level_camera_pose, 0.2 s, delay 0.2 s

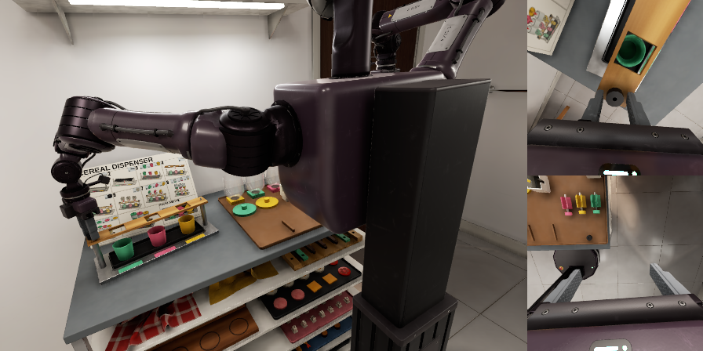R 441 144 1032, 0 100 0, 85 0 52, 110. L -560 414 686, 0 100 0, 84 0 -54, 37. Base. Camera 1355, -3 36 93, 100 8 0
R610536508500600500585500552110 L360604422500600500584500446037 B500500500

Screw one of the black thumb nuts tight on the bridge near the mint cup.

L360604421500600499596500472037
